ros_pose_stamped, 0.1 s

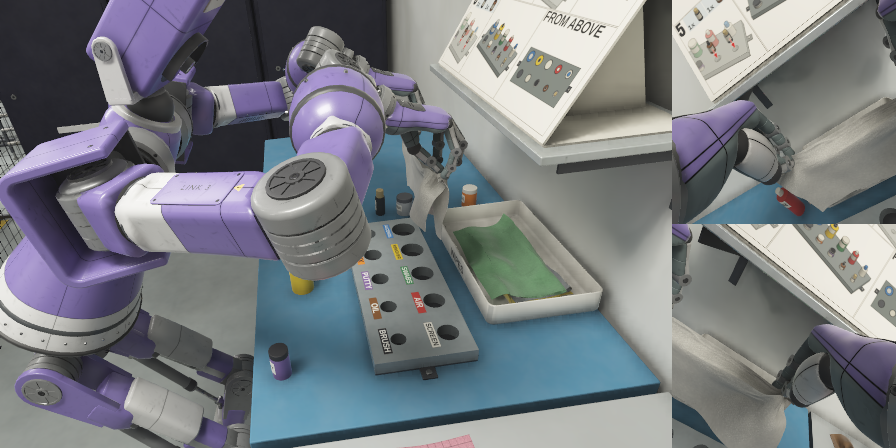R 545 -75 258, 29 0 -96, 96 0 29, 0, tips 9 49 121, 21 47 125, 4 63 124, -13 51 122. L 544 104 257, 29 0 -96, -96 -1 -29, 0, tips 18 -47 121, 23 -59 126, 4 -53 123, -12 -52 122. Base. Camera 326 -762 597, 6 85 -52, 99 -12 -8
right_pose: {position: {x: 0.5446, y: -0.0750, z: 0.2578}, orientation: {x: 0.699, y: 0.700, z: 0.103, w: 0.103}}
right_gripper: {position: 0.0000}
right_thumb: {thumb_x: 0.0089, thumb_y: 0.0490, thumb_z: 0.1206}
right_index: {index_x: 0.0210, index_y: 0.0472, index_z: 0.1246}
right_middle: {middle_x: 0.0043, middle_y: 0.0627, middle_z: 0.1239}
right_ring: {ring_x: -0.0128, ring_y: 0.0508, ring_z: 0.1219}
left_pose: {position: {x: 0.5439, y: 0.1038, z: 0.2574}, orientation: {x: -0.703, y: 0.695, z: -0.105, w: 0.104}}
left_gripper: {position: 0.0000}
left_thumb: {thumb_x: 0.0184, thumb_y: -0.0469, thumb_z: 0.1212}
left_index: {index_x: 0.0230, index_y: -0.0594, index_z: 0.1258}
left_middle: {middle_x: 0.0044, middle_y: -0.0534, middle_z: 0.1235}
left_ring: {ring_x: -0.0124, ring_y: -0.0524, ring_z: 0.1217}
base: {forward: 0.0000, left: 0.0000, turn_left: 0.000}

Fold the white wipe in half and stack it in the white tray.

right_pose: {position: {x: 0.5447, y: -0.0754, z: 0.2546}, orientation: {x: 0.700, y: 0.700, z: 0.102, w: 0.100}}
right_thumb: {thumb_x: 0.0177, thumb_y: 0.0674, thumb_z: 0.1116}
right_index: {index_x: 0.0190, index_y: 0.0303, index_z: 0.1162}
right_middle: {middle_x: 0.0038, middle_y: 0.0586, middle_z: 0.1223}
right_ring: {ring_x: -0.0128, ring_y: 0.0507, ring_z: 0.1219}
left_pose: {position: {x: 0.5445, y: 0.1025, z: 0.2541}, orientation: {x: -0.704, y: 0.696, z: -0.103, w: 0.102}}
left_thumb: {thumb_x: 0.0184, thumb_y: -0.0642, thumb_z: 0.1125}
left_index: {index_x: 0.0204, index_y: -0.0416, index_z: 0.1186}
left_middle: {middle_x: 0.0040, middle_y: -0.0493, middle_z: 0.1215}
left_ring: {ring_x: -0.0125, ring_y: -0.0532, ring_z: 0.1217}
